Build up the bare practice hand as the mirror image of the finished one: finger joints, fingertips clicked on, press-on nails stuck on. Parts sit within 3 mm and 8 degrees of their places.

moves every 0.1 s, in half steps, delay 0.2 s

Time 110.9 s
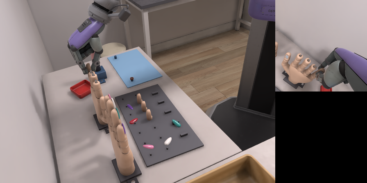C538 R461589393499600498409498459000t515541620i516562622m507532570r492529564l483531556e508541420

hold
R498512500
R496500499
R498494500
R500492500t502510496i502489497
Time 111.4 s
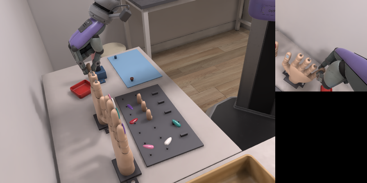C538 R462589393499600498409498459000t515541620i516563622m507532570r492529564l483531556e508541420

R500492500t500504498i500497499r500500499
Rt500501499i500501500r500500499l500500499
Rt500501499i500502500r499500500l500500499
Rt501501499r499500500l500500501
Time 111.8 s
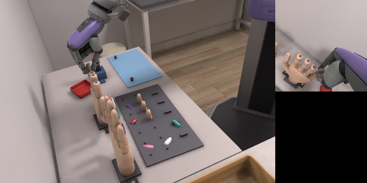C538 R461589393500600498409499459000t515539621i516562622m507532570r492529564l483531556e508540420

Rt501500499i500502500r500500501l500500501
Rt500499499i499503500r501500500
Ri500502500
Rt500499500r500500499
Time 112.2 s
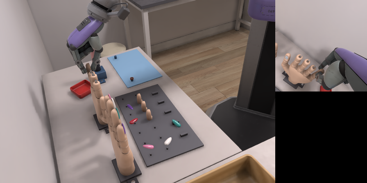C538 R461588393500600498409499459000t515538620i516564622m507532570r492529565l483531556e508540420

Ri500499500
Ri500498500
Rt500494501i499500500m500501507r500500503l500501504
Rt500492502i499501501m500501506r499501510l500500506
Rt500492502i499503501m500503512l500500508
Rt500495501m500502507r499502509l500501509
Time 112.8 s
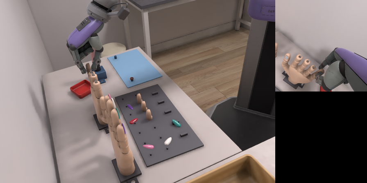C538 R461588393500600498409499459000t515534620i515565622m507532573r492529566l483531558e508540420

Rl500501508
Rm500501503r500501503l500501502
Rm500501503l500501502
Rm500502505r500500501l500501502
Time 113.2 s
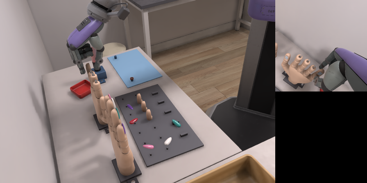C538 R461588393500600498409499459008t515528622i515568623m507535582r491531577l482532568e508540420

Rl500500503
hold
R502496502
R502484502
R502470500
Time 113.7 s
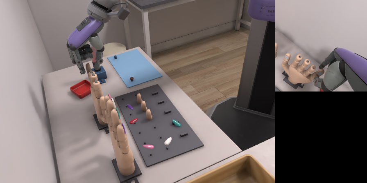C538 R461588393500600498409499459009t515528622i515568623m507536587r491531579l482532570e508540420

R506454499
R513446496500502500500
R523458493
R536478489500502500500
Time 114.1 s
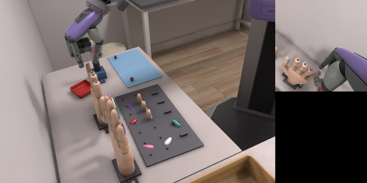C538 R462581393500600498409499459009t515528622i515568623m507536587r491531579l482532570e508535420

R551506483
R562530481502502500500
R568552480502504500500
R572568476
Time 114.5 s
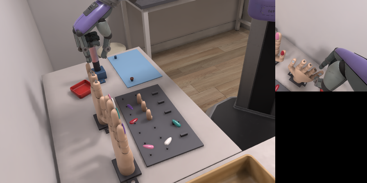C538 R470579390499600498408499460009t515528622i515568623m507536587r491531579l482532570e515532418

R570576476500504498500
R566580480
R564582479500502500500
R559582483500504500500
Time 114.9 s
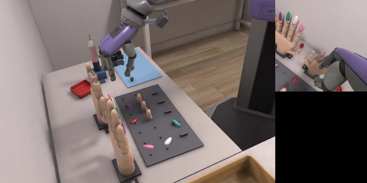C538 R484593385500600499407499463009t515528622i515568623m507536587r491531579l482532570e528543414

R551576483
R540568488502502498500
R527550492
R517534496500502500500
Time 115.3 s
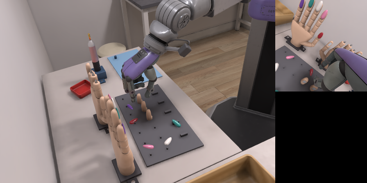C538 R495610382499600499407499465009t515528622i515568623m507536587r491531579l482532570e539557411

R508518499
hold
hold
hold
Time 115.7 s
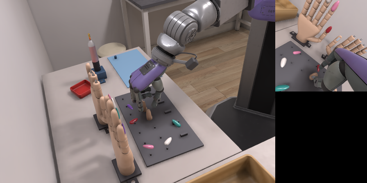C538 R498617381499600500406499465009t515528622i515568623m507536587r491531579l482532570e543563410

hold
R504506503500502498500
R506516503t500501500i500498500
R504528503500502500500t501503499i501495499r500500499
R502532502t501509498i501490499m500499497r500499497l500500498
R502526502t500502501i500498500m499500500r500500499l500500501
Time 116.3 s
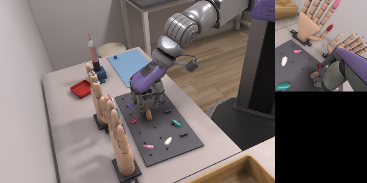C538 R499619381500600500406500466009t515528622i515567623m507536587r491531579l482532570e543565410

R502518502t500502501
Rt500501501i500501500
R500502500t500504500i501496499m500500501
Rt500505500i501496499
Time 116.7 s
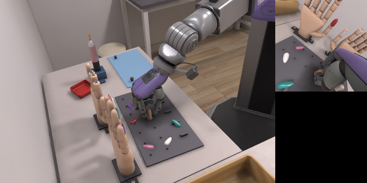C538 R499624381500600500406500467003t515532622i516563622m506536586r491531578l482532570e543569410

Rt500505500i500502500
Rt500501499i499507501
Rt501506497i500499500m500499498r500500498l500500499
Rt501512495i501490498m501498496r500499496l501499496
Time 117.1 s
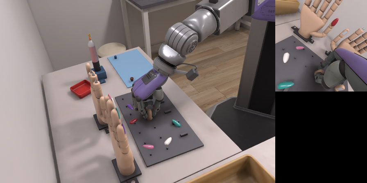C538 R499624381500600500406500467000t515536622i516562622m506536587r491531578l482532570e543570409

Rt501515494i502485497m501498496l502499496
Rm500498496r500499496l502500496
Rt501514494i502485496m500498496r500499496l502500496
Rt501517494i502484496m500498496r500499496l501499496
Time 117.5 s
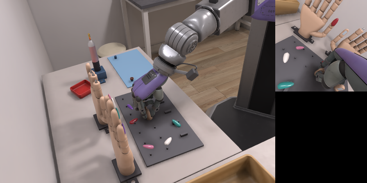C538 R499624381500600500406500467000t516540620i516562622m507535584r491530575l483531566e543570409

Rm500498496r500499496l501499496
Rm500499496r500499496l500499496
R500490502t502518492m500499496r500499496
R500474502t502519492i502486496m501499496r500499496l500500498
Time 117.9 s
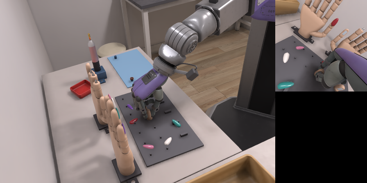C538 R499624381500600500406500467000t515539622i516560622m506533581r492529571l484530561e543570409

R494454501m501499496r500499496l500501498
R482432497500498500500m500499496r500500496
R466416495500496500500m500499496
R455404493500494500500m500499496r500500497
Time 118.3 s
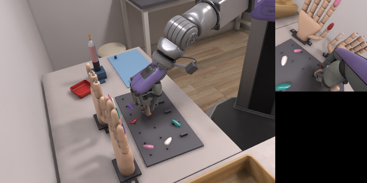C538 R498618381500600500406500467000t515539622i516560622m507533577r492528567l483530558e543566410

R445402492500494500500
R438402493500494500500m500500497r500501497
R432406492500494500500
R431408490500494500500
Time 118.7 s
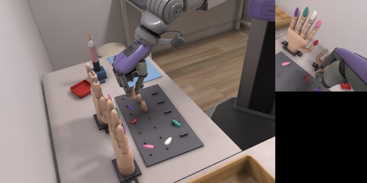C538 R488599379500600500407500463000t515539622i516560622m507532573r492528565l483531557e534551408

R433420490500494500500t503518492m500500498
R440434493
R452454495
R468478497500498502500
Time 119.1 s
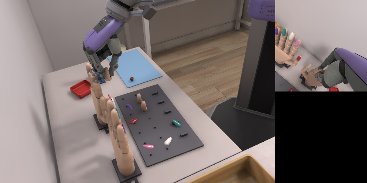C538 R474582377501600501409501459000t515539622i516560622m507532571r492529564l483531557e520535406

R482494499
hold
hold
hold
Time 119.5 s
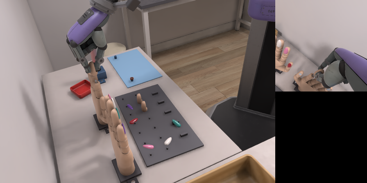C538 R468577376500600501409500458000t516539622i516560622m507532570r492529564l483531557e513530405

R500510500
R500520498
R500522498
R502518500t503519491i502487496l501500500
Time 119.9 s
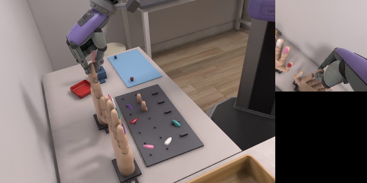C538 R468579376500600501409500458000t516539622i516560622m507532570r492529564l483531557e513531405

R502516502
R502516502
R500522502t502516493i503483495
R500528502
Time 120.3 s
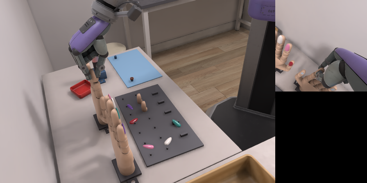C538 R468582376500600500409500458000t516541620i516563622m507532570r492529564l483531556e513534404

R498530502
R498528500
hold
R496526499500500498500
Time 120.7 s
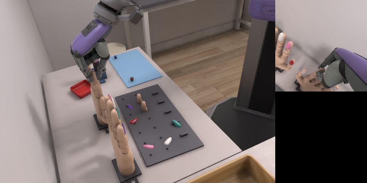C538 R469584376499600500409499458000t516542620i516563622m507532570r492529564l483531556e513537405

R496526499
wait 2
R496514499
R496502499
R496496499
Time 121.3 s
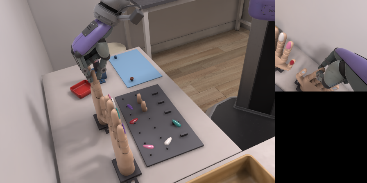C538 R469584376499600500409499458000t516543620i516563622m507532570r492529564l483531556e513537405

R498494500t501511496i501487497
R498494500t500505498i500496499r500500499
Rt500501499i500501500r500499500l501500500
Rt500501499i500502500r499500500l499500500
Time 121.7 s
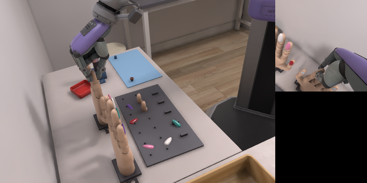C538 R468584376500600500409500458000t516541621i516562622m507532570r492529564l483531556e513536405

Rt500501499i500503500r500501500l499500500
Rr500501500l500500501
Rt500500499i500504500l501500500
Ri500502500
Rt501500499
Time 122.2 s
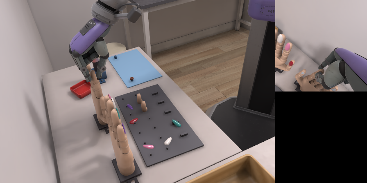C538 R468583376500600500409500458000t515538621i516564623m507532570r492529564l482531556e513535404

Rt501500499i500499500
Rt501500499i500498500
Ri500497500
hold
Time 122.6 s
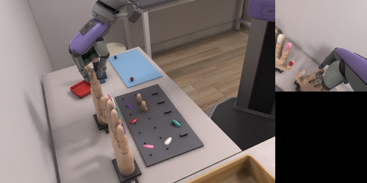C538 R468583376500600500409500458000t516537620i516566623m507532570r492529564l483531556e513535404

hold
hold
hold
hold
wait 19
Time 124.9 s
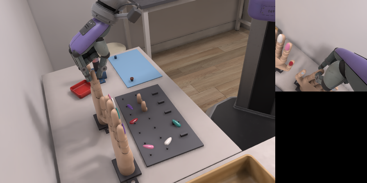C538 R468583376500600500409500458000t516537620i516563622m507532570r492529564l483531556e513535404

hold
R502498502500506500500
R502500502500514500500t500504500i501496499
R502500502500518500500
R502500502500518500500
hold
Rt500503500i500496500
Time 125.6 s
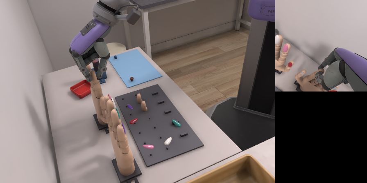C538 R468584376500600500406500465000t516538620i517562622m507532570r492529564l483531556e514535403

Ri500495499
Rt499499501i498503501m499504517r499502513l499502515
Rt500505498i500497499m499503515r499501511l500501513
Rt501512495i501490497m500502507r499500504l500501507
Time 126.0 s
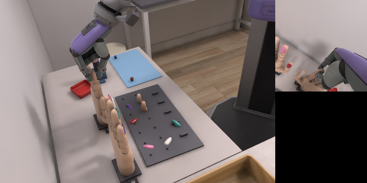C538 R468583376500600500405500470000t516539621i517562622m507532570r492529564l483531556e514535402

Rt502514493i502486496m501499496r500499496l501500496
Rt501514494m501498496r500499496l502500496
Rm500499496r500499496l502500496
Rm500499496r500499496l501500496
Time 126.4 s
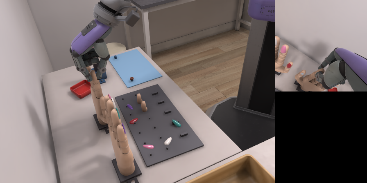C538 R468584376500600500405500469000t516540620i516562622m507534581r492530573l482531565e514536402

Rm500499496r500499496
Rm500499496r500499496l500500497
Rm500499496r500500496l500500498
R500498502500496500500
R500498502500490500500m500500496r500500497
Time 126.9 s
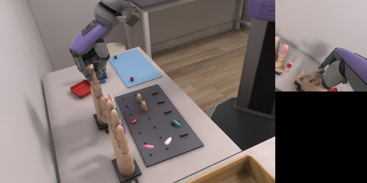C538 R468584376500600500405500469000t515540620i516562622m507533575r492528568l483531559e514536402

R500498502500484500500
R500498502500480500500
R500498502500480500500
R502498502500480502500r500501498l501500500
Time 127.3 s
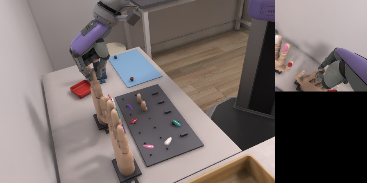C538 R468584376500600501407500463000t516540620i516562622m507532571r492528565l483531557e514536403

R502500502500484502500
R500502502500492500500
hold
R500498500
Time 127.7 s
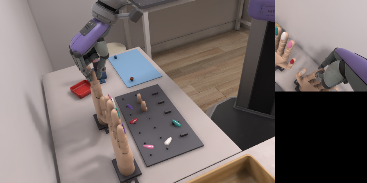C538 R468584376499600501413500451000t517540620i516562622m507533570r492529565l483531557e512536406

Rt499506498i501493499
Rt500501500i500499500r500499500
R500498502t500499500i500501500r500499500
Rr500500499
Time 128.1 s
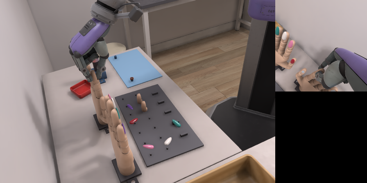C538 R468584376500600501413500451000t517540621i516562622m507533570r492529564l483531557e512536406

Rt500499500i500501500r500501500
Ri500501500
Rt500499500i500502500
Rt500499499r500500499
Ri500501500
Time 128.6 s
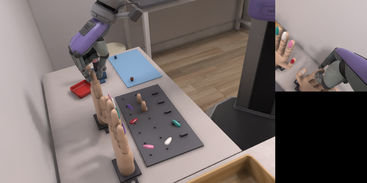C538 R468584376500600501413500451000t517538621i516564622m507533570r493529565l484531557e512536406

Ri500499500
Rt500499500i500498500m500500501r499500500l500500501
Rt499494501i500501500m500500503r499500503l499500502
Rt498492502i499503501m500502510r499499506l499500509
Rt498492502m500501507r499502509l500500506
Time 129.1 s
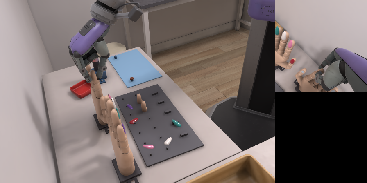C538 R468584376500600501413500451000t517537620i516564622m507532570r493529565l483531557e512536406

Rt499495501m499503511r500502507l500501509
R502494500i500501500r500502505l500501505
R502480502m499502507r500501503l499502504
R502464502r500501503l500501502
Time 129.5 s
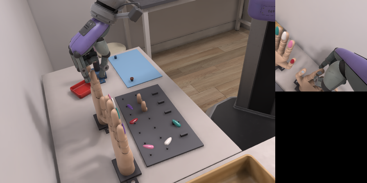C538 R468584376500600501413500451007t515528622i515567623m507534579r491530574l483531564e512536406

R507442507500502500500m500501502l500501502
R515428510500506500500l500500503
R529434521500506500500l500500502
R540456528500506500500
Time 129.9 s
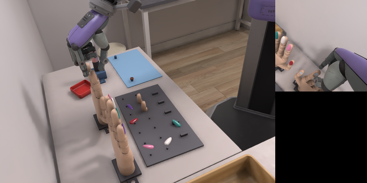C538 R468577376500600501413500451009t515528622i515567623m506536586r492531578l482533569e512530406

R553490538500506500500
R560520545500506500500
R563554552500508500500
R559578553500508500500
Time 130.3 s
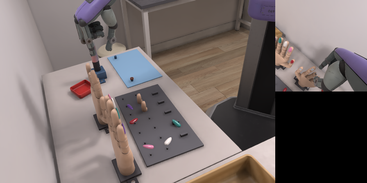C538 R476568382500600501411500455009t515528622i515568623m506536587r492532578l482532570e520523411

R551596548500508498500
R540602542500508498500
R529608539500510500500
R519610533500510500500
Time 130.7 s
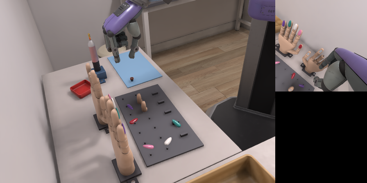C538 R488583392500600500408500460009t515528622i515568623m506536587r492532578l482532570e533536420

R510604526500508500500
R505592519500508500500
R502570512
R499546508500504500500
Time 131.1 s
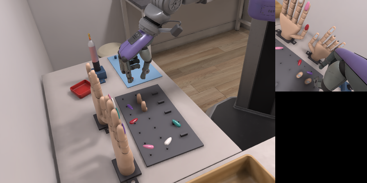C538 R492605398500600500406500466009t515528622i515568623m506536587r492532578l482532570e538554425

R499524504
hold
hold
hold
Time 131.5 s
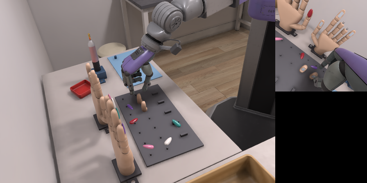C538 R492616400500600500405500469009t515528622i515568623m506536587r492532578l482532570e539563426

R500506500
R502516502t500502500i500498500
R502526502t500504499i500495499r500500499
R502530502t501509498i501490499m500499497r500499496l501499498
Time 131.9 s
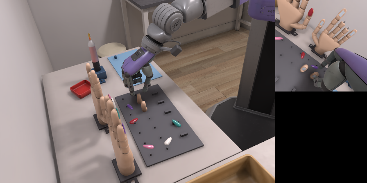C538 R492618400500600500405500469009t515528622i515567623m506536587r492532578l482532570e539564425

R500526500t500502500i500498500m500500501r499500500l500500501
R500518500t500502501m500500501l500500501
Rt499501501i500499500r500500501
Rt500503500i501496499
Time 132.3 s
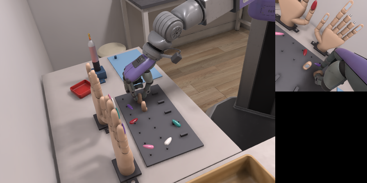C538 R492623400500600500405500469001t515533621i516561622m506536586r491531577l482532570e539568425

Rt500505500
Ri500499500
R502500502t500500499i499502500
Rt501506497i501494499m500499497r500499497l501500498
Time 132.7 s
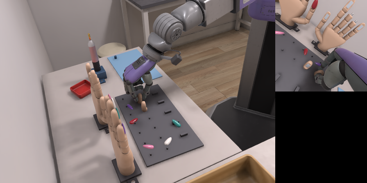C538 R492624400500600500405500469000t515535622i516560622m506536587r492531578l482532570e539569425

Rt501511494i502486496m500498496r500499496l502499496
R500490500t502514494i503485496m500498496r500499496
R500474500t502516494i503484495m500498496r500499496l502499496
R494452497500498500500m501498496r500499496l502500496
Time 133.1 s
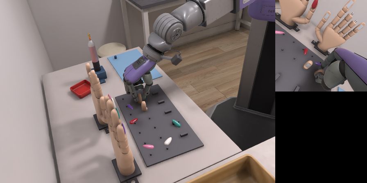C538 R492624400500600500405500469000t515537620i516559622m506535584r492531576l482531568e539570426

R483432493500496500500i502484495m501499496r500499496l501499496
R470416487500494500500m501499496r500499496l501499496
R456404481500492500500m500499496r500499496l500499496
R447402478500492500500m500499496r500499496
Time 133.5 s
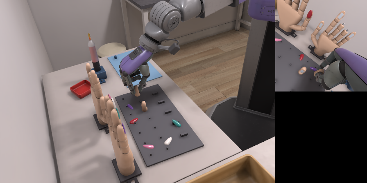C538 R490613399500600500406500467000t516538621i518560622m507533580r492529572l484530563e537563425

R441402477498492500500m500499496r500499496
R439404475498492500500m500499496r500499496l501501499
R435408474500492500500
R437420474500492500500m500500497r500500497l500501499
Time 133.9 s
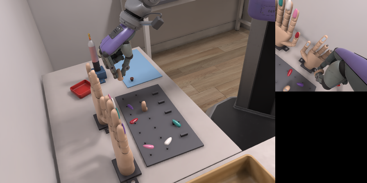C538 R479594394500600500408500462000t516538621i518559622m507532575r492528568l483530559e527546422

R443434475500492500500
R456456481
R470478487t503515494m500501498r500501498
R485494494498498502500
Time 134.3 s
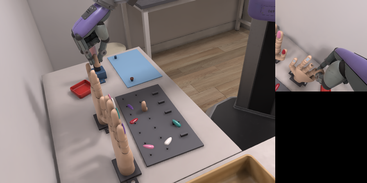C538 R466578389501600500410501457000t516538621i518559622m507532571r492528565l483531557e513532417

R494498497
hold
hold
R502510502502500502500
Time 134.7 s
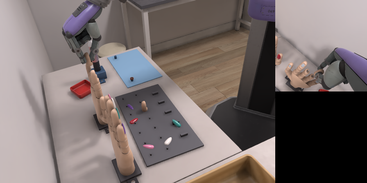C538 R463577387500600500410500456000t516538621i518559622m507533570r492529565l483531557e508530415

R500520502
R500522502502500502500
R500520500
R502516500
